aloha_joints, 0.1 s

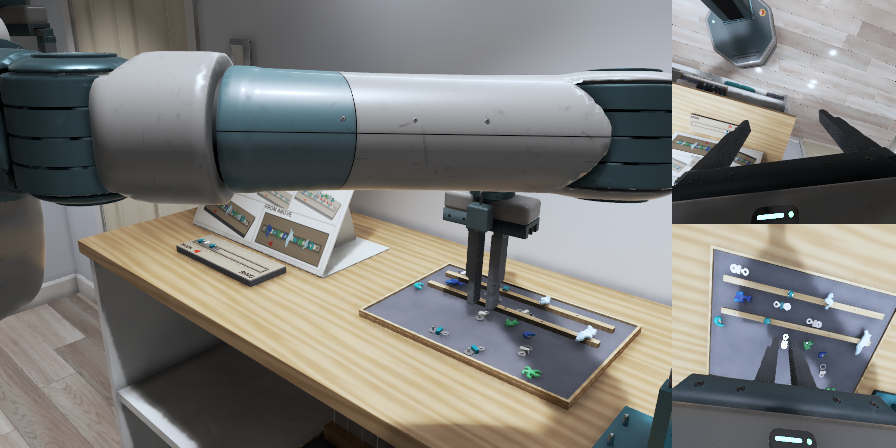R joints 88 75 -98 101 -92 80 46, 529 -529 41, 0 0 -100, -34 -94 0, 19. L joints 114 54 -90 115 -68 101 -117, 503 285 303, 0 0 -100, 0 100 0, 128. Torso joints 705. Base. Camera -302 -592 456, 88 32 -34, 34 -94 -1
[1.998, 0.937, -1.577, 2.008, -1.195, 1.765, -2.034, 1.00, 1.532, 1.307, -1.708, 1.756, -1.613, 1.396, 0.803, 0.15, 0.705, 0.000, 0.000, 0.000]

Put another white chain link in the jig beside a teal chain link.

[1.999, 0.937, -1.577, 2.010, -1.194, 1.766, -2.033, 1.00, 1.531, 1.306, -1.709, 1.756, -1.620, 1.394, 0.818, 0.15, 0.705, 0.000, 0.000, 0.000]
